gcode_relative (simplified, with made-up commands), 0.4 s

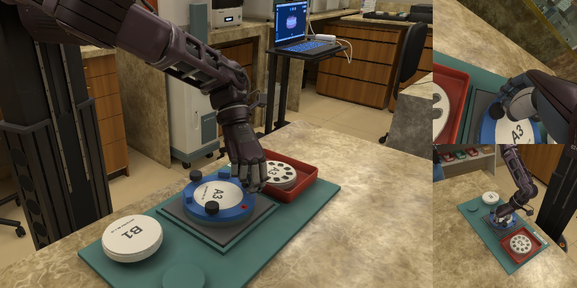R 546 -147 66, -1 0 -100, 69 -72 -1, 0, tips 14 46 96, 23 55 105, 5 52 104, -8 33 52, -18 33 47. Base. Camera 699 -678 427, -34 82 -45, 92 39 0

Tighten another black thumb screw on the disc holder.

G91 G1 X0.5 Y-0.5 Z-0.4 A0.0 B0.0 C0.0 S48.9
M100 (thumb) 0.6 -20.5 0.7
M100 (index) -1.9 -6.4 0.1
M100 (ring) 0.1 -0.2 1.2
M100 (little) 0.7 0.1 1.0
